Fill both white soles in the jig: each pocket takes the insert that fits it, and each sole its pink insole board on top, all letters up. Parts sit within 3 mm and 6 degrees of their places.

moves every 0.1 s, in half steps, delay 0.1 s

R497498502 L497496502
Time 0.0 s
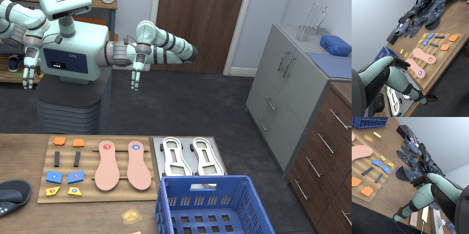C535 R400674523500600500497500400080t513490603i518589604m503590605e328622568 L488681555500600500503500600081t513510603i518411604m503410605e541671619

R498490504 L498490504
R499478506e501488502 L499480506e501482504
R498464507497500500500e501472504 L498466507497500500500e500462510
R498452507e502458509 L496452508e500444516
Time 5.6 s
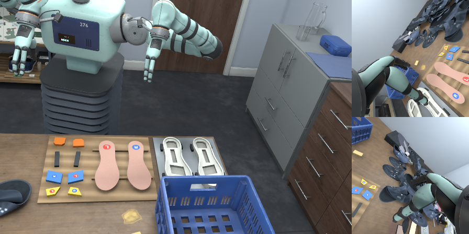C535 R410637484500600500491500400080t513490603i518589604m503590605e346584543 L501643511500600500509500600081t513510603i518411604m503410605e556638568

L495500497t500496501i500504501m500504500e484538457
L489504480t500490501i500510501m500510500e485524461
L479514461500498500500t500489501i500512501m500512500e482516458
L469526438500496500500t500487500i500512500m500512500e472520443
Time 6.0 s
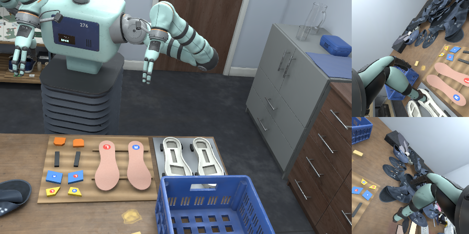C535 R410637484500600500491500400080t513490603i518589604m503590605e346584543 L499645508500600501509499600073t513504605i518419606m504417605e553645559

L461534421499494498500t500497500i500501500m500501500e462532430
L454540414497494500500t500485500i500509500m500505500e450544425
L450542415498494501500t500497500i500503500e443552428
L449546420498494501500t500489500i500506500e432558434
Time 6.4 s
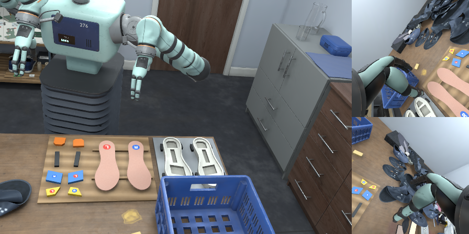C535 R410637484500600500491500400080t513490603i518589604m503590605e346584543 L491653490500600501505499600052t513491605i518428606m504425605e546651545

L448550424497494500500t500503500i500499500m500502500e427564440
L444556429496492501500e423566451
L442562436496492501500m500501500e423564461
L438566447497492500500e425560473
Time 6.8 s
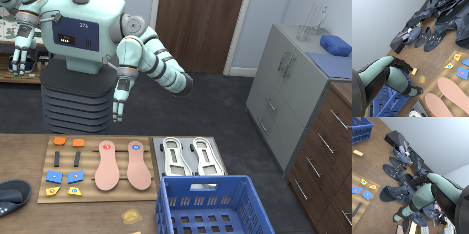C535 R410637484500600500491500400080t513490603i518589604m503590605e346584543 L479665473500600501499499600051t513491605i518429606m504428605e531662532

L435572463497490500500e429558482
L432576482497490500500e438554493
L432582501497490500500
L434582519497488500500
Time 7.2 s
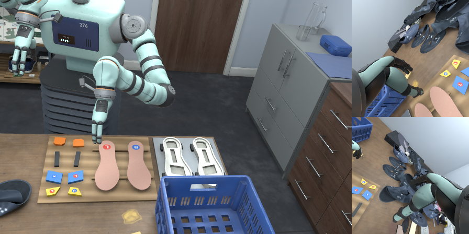C535 R410637484500600500491500400080t513490603i518589604m503590605e346584543 L465682466500600501493499600052t513493605i518429606m504428605e516674527

L439578536498488501500
L444574552498490501500
L451568567498492501500
L458558579500494500500
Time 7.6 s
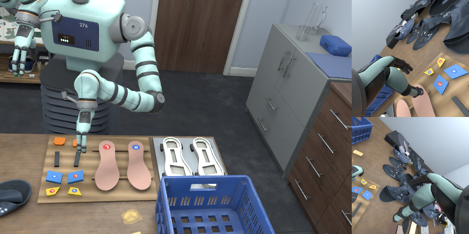C535 R410637484500600500491500400080t513490603i518589604m503590605e346584543 L452699474500600500484500599052t513493605i518429606m504428605e508685531

L466550589500494500500
L473542595500494500500
L476538598502494499500e469564568
L478536601502494499500
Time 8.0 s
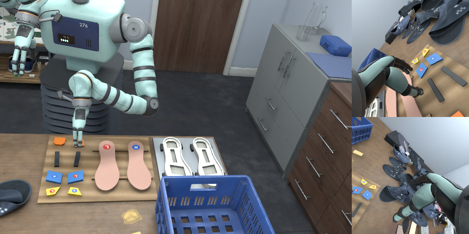C535 R410637484500600500491500400080t513490603i518589604m503590605e346584543 L445710493500600499480501598052t513493605i518429606m504428605e503697541

L480538597
L482542583502496499500
L487544564
L493544536e523498507
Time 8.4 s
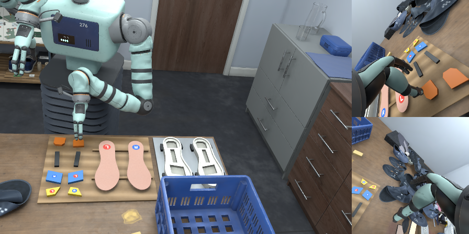C535 R410637484500600500491500400080t513490603i518589604m503590605e346584543 L440719513500600499476501597052t513493605i518429606m504428605e498708557

L498538514e530488486
L501530504e523488487
L501520502
L501508502
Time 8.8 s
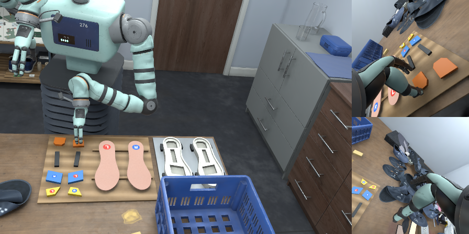C535 R410637484500600500491500400080t513490603i518589604m503590605e346584542 L440728516501600500476501597052t513493605i518429606m504428605e503707558

hold
hold
hold
hold
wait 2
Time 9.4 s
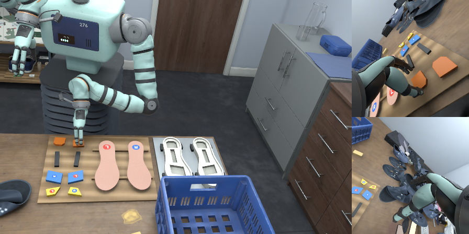C535 R410637484500600500491500400080t513490603i518589604m503590605e346584543 L440729516500600500476500597052t513493605i518429606m504428605e504707557

L500494503
hold
hold
L498510501
L500522500500498503500
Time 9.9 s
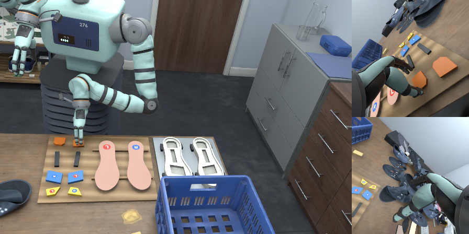C535 R410637484500600500491500400080t513490603i518589604m503590605e346584543 L440728516500600500476500597052t513493605i518429606m504428605e503707558

L502524499
L501520502500500500500
L500510503
L501502502
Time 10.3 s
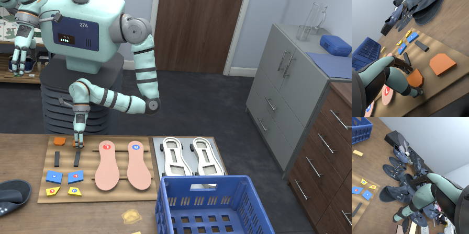C535 R410637484500600500491500400080t513490603i518589604m503590605e346584543 L440734516500600500476500597052t513493605i518429606m504428605e506706557

hold
Lt500499500i500501500m500503500
Lt500493500i500507500m500505500
Lt500490500i500510500m500505500
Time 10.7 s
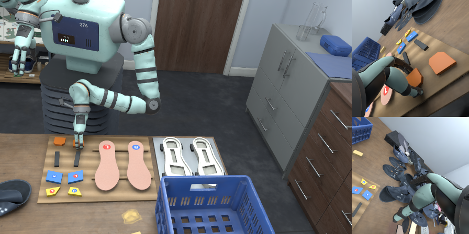C535 R410637484500600500491500400080t513490603i518589604m503590605e346584543 L440734516500600500476500597051t513493605i518429606m504429605e506705556

Lt500495500i500504500m500505500
Lt500501500i500502500m500505500
Lt500499499i500503499m500500499
Lt500494499i500506499m500500499
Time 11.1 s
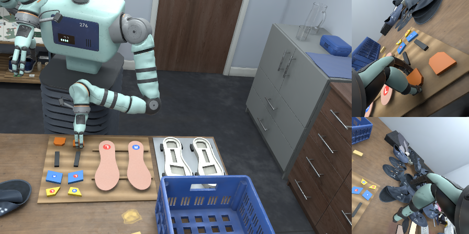C535 R410637484500600500491500400080t513490603i518589604m503590605e346584543 L440734516500600500476500597041t513488605i518435606m504435605e506705556

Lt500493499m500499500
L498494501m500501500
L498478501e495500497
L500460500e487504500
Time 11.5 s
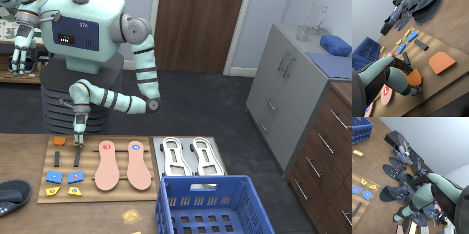C535 R410637484500600500491500400080t513490603i518589604m503590605e346584543 L440734516500600500476500597039t512487604i518436605m504434605e506705556

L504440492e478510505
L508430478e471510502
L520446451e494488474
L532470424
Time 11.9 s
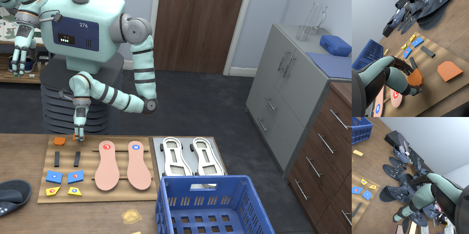C535 R410637484500600500491500400080t513490603i518589604m503590605e346584543 L441722513499600500476500597039t512487604i518436605m504435605e502707557

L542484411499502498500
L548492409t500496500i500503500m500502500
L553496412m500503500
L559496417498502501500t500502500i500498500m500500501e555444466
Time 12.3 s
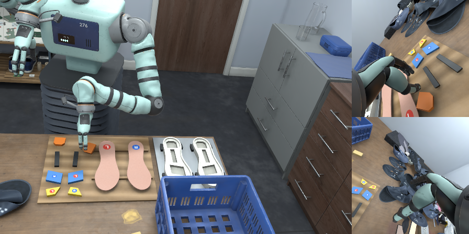C535 R410637484500600500491500400080t513490603i518589604m503590605e346584543 L448719497500600500477500597032t513482604i518440605m504435605e510698546

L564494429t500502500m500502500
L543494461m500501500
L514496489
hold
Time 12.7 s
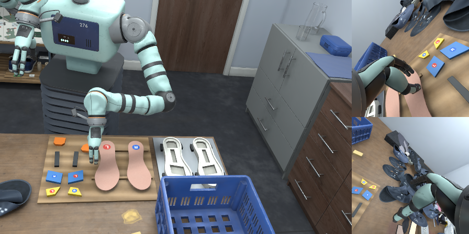C535 R410637484500600500491500400080t513490603i518589604m503590605e346584543 L461719480500600500478500597031t513482604i518439605m504438605e519689541

hold
L495496509499514498500t500503500i500497500m500498500
L492498519500530497500t500508500i500492500m500493500
L488498530501550494500t500510500i500490500m500491500
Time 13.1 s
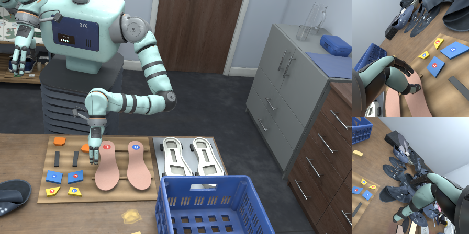C535 R410637484500600500491500400080t513490603i518589604m503590605e346584543 L461718480500600500482500598033t513483604i518438605m504438605e520688542

L484498538501566492500
L481498541503574490500
L480498542504578492500
L480496542507578492500
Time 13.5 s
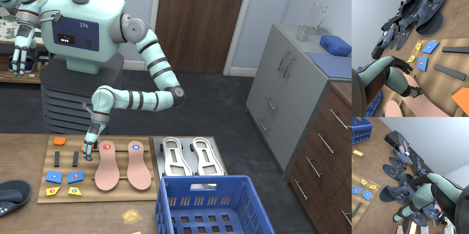C535 R410637484500600500491500400080t513490603i518589604m503590605e346584543 L458719487506600499527499596051t512492604i518429605m504429605e528682543

L481496543507578492500
L481498543508576491500
L481498543510576490500
L478498543511578491500
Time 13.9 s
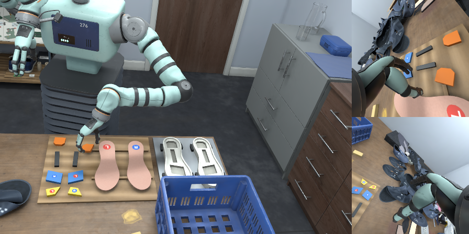C535 R410637484500600500491500400080t513490603i518589604m503590605e346584543 L454719496513599498576492565052t512493604i518428605m504429605e534675542

L480498542513576490500
L481498541514574489500
L480502539514570489500
L485520530512552493500
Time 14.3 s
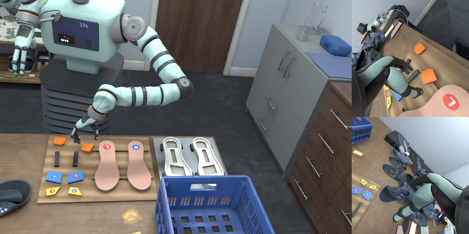C535 R410637484500600500491500400080t513490603i518589604m503590605e346584543 L450719505519598497597481513052t513493604i518428605m504429605e532669536

L491536520508532497500
L496534511503514498500
L498524504502504499500
L500512503
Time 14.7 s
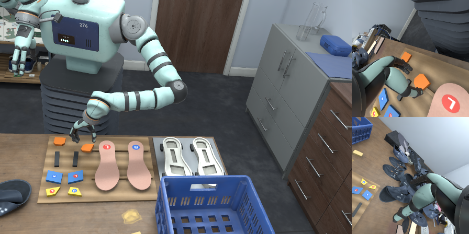C535 R410637484500600500491500400080t513490603i518589604m503590605e346584543 L448725510522598497596478485052t512493604i518428605m504429605e527672534

hold
L498498501
hold
hold
L502508503
